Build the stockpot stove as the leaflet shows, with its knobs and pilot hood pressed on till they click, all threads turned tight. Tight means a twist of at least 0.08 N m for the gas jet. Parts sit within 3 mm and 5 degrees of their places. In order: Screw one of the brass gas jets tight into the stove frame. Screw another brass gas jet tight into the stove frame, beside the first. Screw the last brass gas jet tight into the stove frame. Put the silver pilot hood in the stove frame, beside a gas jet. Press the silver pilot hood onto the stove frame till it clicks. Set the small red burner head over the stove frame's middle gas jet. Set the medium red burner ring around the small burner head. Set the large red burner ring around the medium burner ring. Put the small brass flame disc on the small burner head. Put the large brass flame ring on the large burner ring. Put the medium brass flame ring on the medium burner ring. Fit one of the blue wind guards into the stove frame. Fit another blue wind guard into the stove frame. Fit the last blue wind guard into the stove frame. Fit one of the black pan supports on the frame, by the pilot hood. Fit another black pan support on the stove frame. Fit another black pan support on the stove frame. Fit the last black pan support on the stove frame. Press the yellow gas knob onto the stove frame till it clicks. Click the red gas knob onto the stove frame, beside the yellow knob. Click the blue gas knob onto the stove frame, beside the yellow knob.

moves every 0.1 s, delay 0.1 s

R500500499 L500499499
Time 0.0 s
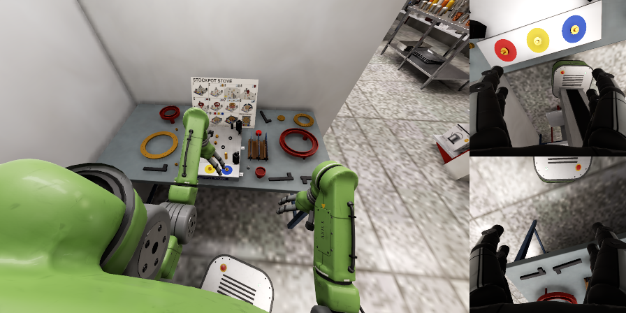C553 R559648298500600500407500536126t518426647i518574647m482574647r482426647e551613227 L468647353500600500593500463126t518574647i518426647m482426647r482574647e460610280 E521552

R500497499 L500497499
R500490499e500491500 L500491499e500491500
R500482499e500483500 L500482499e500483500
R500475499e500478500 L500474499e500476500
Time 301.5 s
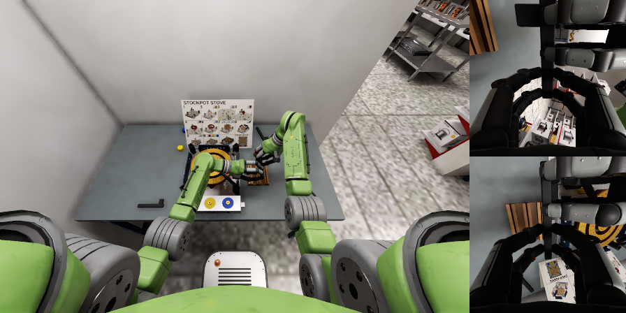C556 R531662357466594498406466500008t518488647i518512647m482512647r482488647e550620283 L529662340594534501534406501011t518513645i518486646m482486645r482514645e455621267 E500555

Rt500531480i500458468m500458468r500543467
Rm500458469r500542468
Rr500541469
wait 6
Lt500487495i500520491m500519492r500482493
Lt500499500i500501500m500501500r500499500
Lt500501500i500499500m500499500r500501500
Lt500501500i500499500m500499500r500501500
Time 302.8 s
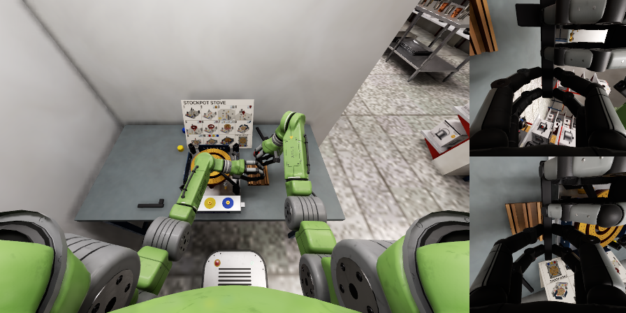C556 R531662357467594498406467500005t518490646i518511646m482511646r482490646e550620283 L529662340594534501534406500014t518514646i518484646m482485646r482515646e455621267 E500555

Lt500502499i500499499m500499499r500501499
R500498498 Lt500502499i500498499m500498499r500502499
Lt500508500i500492500m500492500r500508500
Lm500492501r500508501
Lt500506501
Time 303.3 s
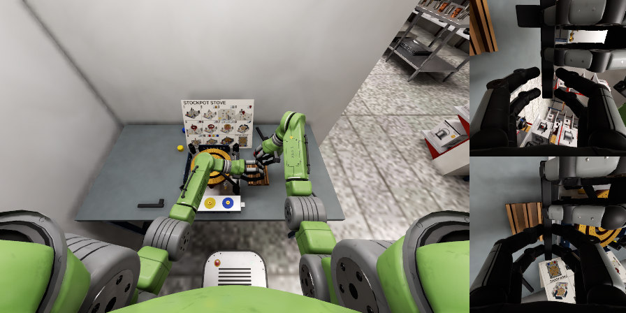C556 R531662357467594498406467500005t518490646i518511646m482511646r482490646e550620283 L529662340594534501534406500026t518521646i518479646m482479646r482520645e455621267 E500555

Lr500503501
L493497499
L481493499
L467485502504501502500t500501500
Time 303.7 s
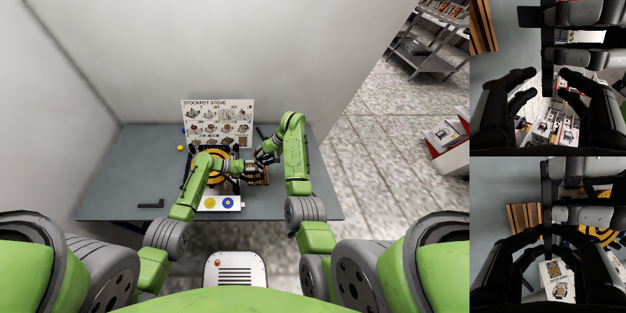C556 R531662357466594498406466500005t518490646i518511646m482511646r482490646e550620283 L527661340594534501534406500033t518524646i518475646m482475646r482525646e455620266 E500555

L457478507511503505500
L451471514519506510500
L447469519527509514500
L443473520532513518500
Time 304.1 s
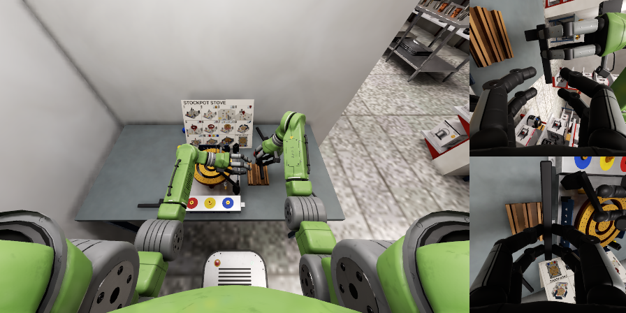C555 R531662357466594498406466500005t518490646i518511646m482511646r482490646e550620283 L512654344591540503540410486034t518525646i518475646m482475646r482525646e451617265 E500555

L438482517534517521500
R492499498502495499500 L436491513534520523500
R479499495505486498500 L436497510532523524500
R463498490508475497500 L435500507530525526500
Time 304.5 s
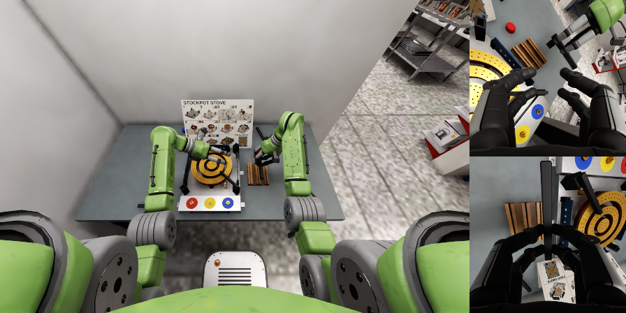C556 R529662357467594498406467495005t518490646i518511646m482511646r482490646e550620283 L484647352576564509553447434034t518525646i518475646m482475646r482525646e447613269 E500555

R448498487511465496500t500529482 L434499504528527526500
R438498486513458495500 L433496500526528526500
R435498485513454494500 L433493497523529526500
R434498485512453494500e484495500 L433488494520530526500e489501505
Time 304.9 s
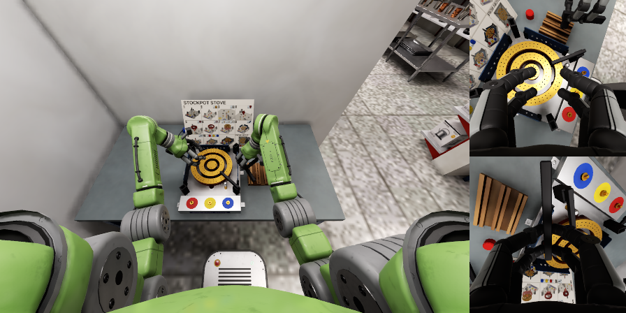C556 R508662352475597498420478444005t518490646i518511646m482511646r482490646e542620280 L456647353553583513532495405034t518525646i518475646m482475646r482525646e443612272 E500555

R434498485511453495500e470490503 L435485492518530526500e490499504
R435499485509453495500e482493504 L436482490515530525500e490491500
R435498485508453494500e464485508 L437479487513529525500e491489499
R436501485507453494500e461482509 L438479485510530525500e491493499
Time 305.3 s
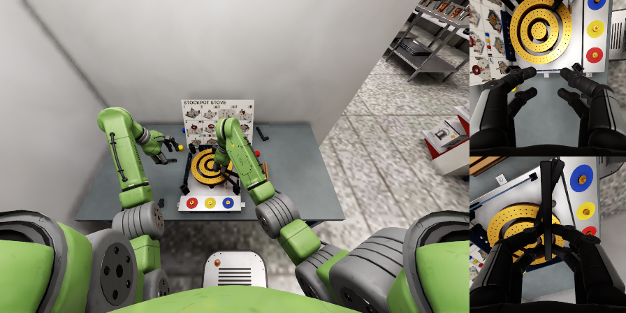C556 R484662347483599499465493406005t518490646i518511646m482511646r482490646e530617281 L432642351532593517493520402034t518525646i518475646m482475646r482525646e439611273 E500555

R435504485506453494500e459480509 L438478484508531526500e490497500
R437510485505454495500 L439480481506532527500e491497497
R439514486504455495500 L441481478503533527500
R448515488502461495500 L450484477501530525500e494502493
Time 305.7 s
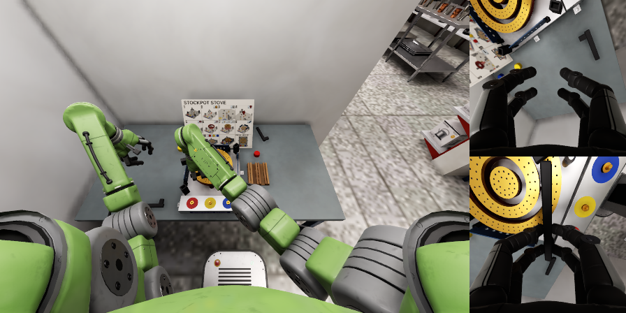C556 R454665340495600499539501408005t518490646i518511646m482511646r482490646e513609284 L403633344503598522441519422034t518525646i518475646m482475646r482525646e435608272 E500555

R460512491501470497500 L461488480499524521500
R476507494501482499500 L477493485498516514500
R491502497501492500500 L491495492499508507500
hold
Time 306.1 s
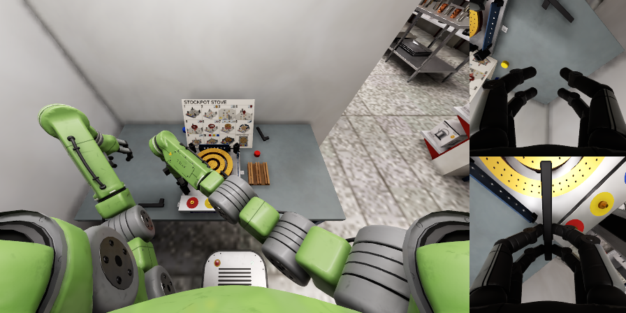C555 R440670337500600499571499429005t518490646i518511646m482511646r482490646e500602287 L388628337486596523417501444034t518525646i518475646m482475646r482525646e434610269 E500555

hold
hold
hold
hold
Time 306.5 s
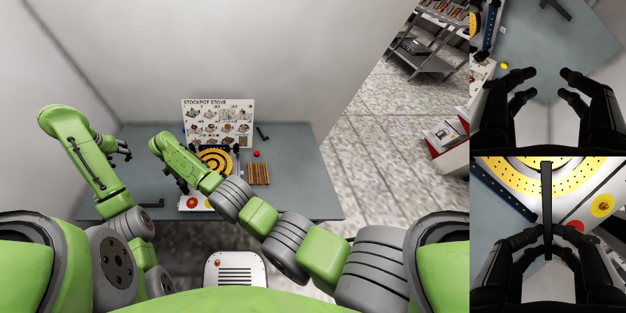C555 R439670337500600500571500430005t518490646i518511646m482511646r482490646e498602287 L388628337485596523417500444034t518525646i518475646m482475646r482525646e433610269 E500555

R502499500
hold
hold
hold
